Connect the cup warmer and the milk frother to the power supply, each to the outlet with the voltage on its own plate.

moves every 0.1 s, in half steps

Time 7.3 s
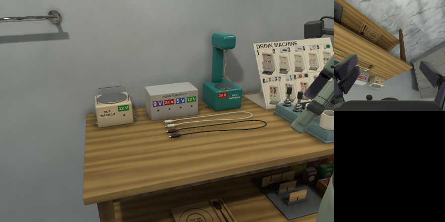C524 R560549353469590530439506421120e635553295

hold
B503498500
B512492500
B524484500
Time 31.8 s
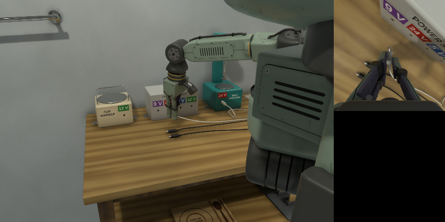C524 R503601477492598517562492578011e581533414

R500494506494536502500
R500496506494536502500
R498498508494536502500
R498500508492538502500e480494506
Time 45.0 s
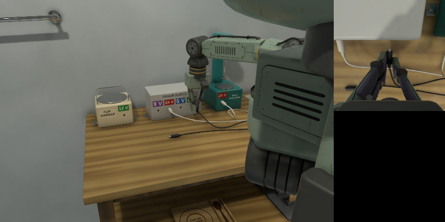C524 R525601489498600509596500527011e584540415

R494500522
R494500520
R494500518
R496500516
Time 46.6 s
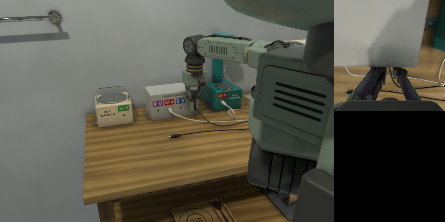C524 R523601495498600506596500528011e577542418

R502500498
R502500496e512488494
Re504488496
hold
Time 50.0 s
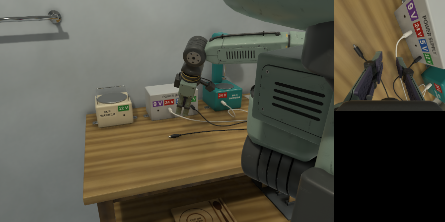C524 R511591466486590541521462590030e601532401

R486510474480472486500
R484510476478472488500e476502520
R486512476476472490500e476502520
R488514476476472490500
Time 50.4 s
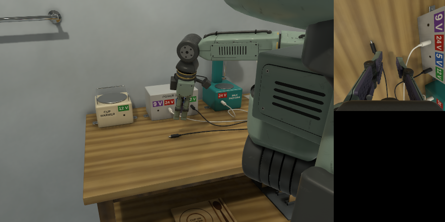C524 R508594460488596523497476597030e596533405

R490516478476474490500
R490516482476476492500
R490516486478478496500
R494516488482484496500
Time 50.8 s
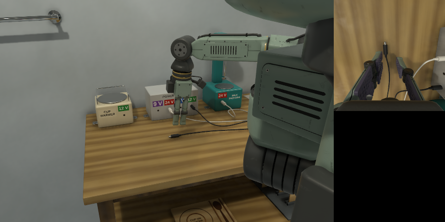C524 R506597456491599504478494597030e591537410

R496518492488490498500
hold
R500504500500498500500
hold
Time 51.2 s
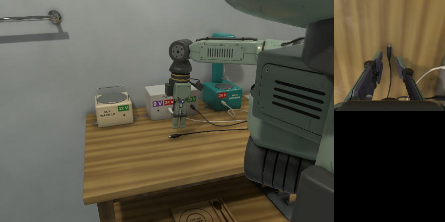C524 R505599455491600498473500596030e589539412

hold
R500524498500502500495
R500544498500504500500e502514502
R500548500500504500500e498514504
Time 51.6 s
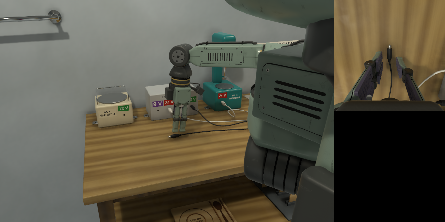C524 R505604455492600498474500597026e589541412

R502538500
R502526500
R500516500500500500475
hold
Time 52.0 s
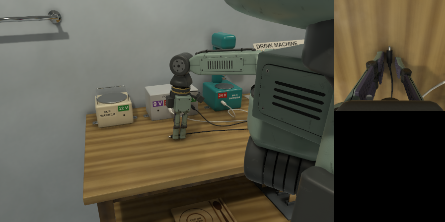C524 R506611455492600498475500597021e590543413

R500502500
hold
hold
R498486500502502500500
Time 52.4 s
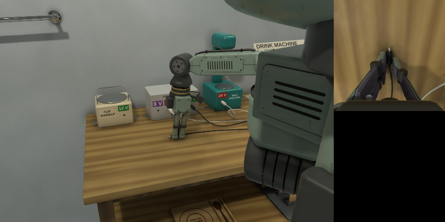C524 R506611455492600498475500597012e590544412

R494468500506506500500
R490464500514512504500
R486472502520518506500e516472484
R484476502524522508500e514472484
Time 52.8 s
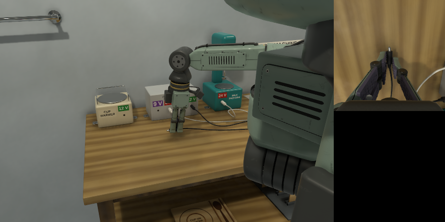C524 R504604455489599509484490598012e591539410

R480478502526524510500e514474484
R476478502526524514500e512478486
R474480502524526516500e510482488
R472482504522526518500
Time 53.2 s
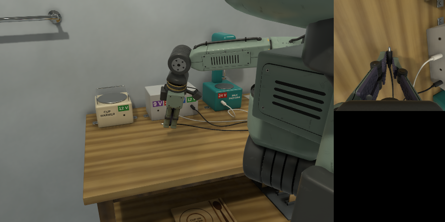C524 R499600456484594530504470595012e594534408

R470482504520524520500
R466484502518524522500
R464486502516526524500
R462490504512526524500
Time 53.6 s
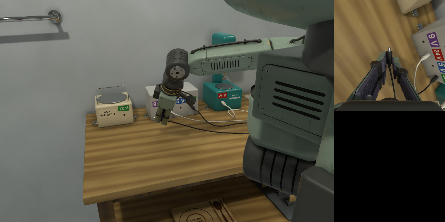C524 R491596456477586546528460587012e593534408

R460490504508526526500
R458492504502528526500e482514516
R456494506496528526500e476516520
R456496508492526524500e472520522
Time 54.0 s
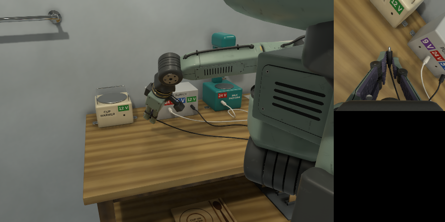C524 R482594457471580553552466578012e589537411

R456498508488526522500e466524524
R458500508482528518500e460520524
R458504508478528514500e454514524
R460504510476526510500e452508522
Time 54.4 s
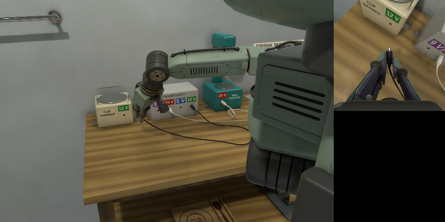C524 R473594459471582549571485568012e580542417

R464506512474526506500
R466506512472526504500
R470508512472524500500
R472508514472524496500
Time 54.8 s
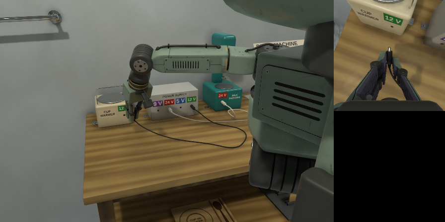C524 R465596462477591535584500555012e568544421

R474510514474524494500
R476512516474526490500
R480512518476524488500
R484512518478522488500
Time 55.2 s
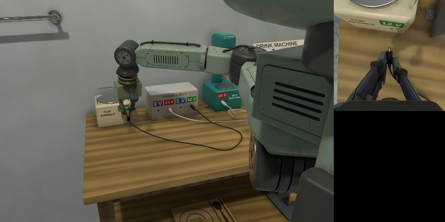C524 R460598465489597520593503538012e552545424

R486512518480522490500e436500501
R488512520486516492500
R490510520492508494500
R496508514
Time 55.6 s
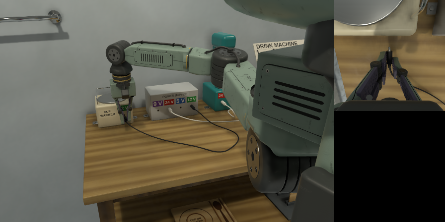C524 R458601469497600509596501527012e540546424

hold
R500500500
hold
R498500502
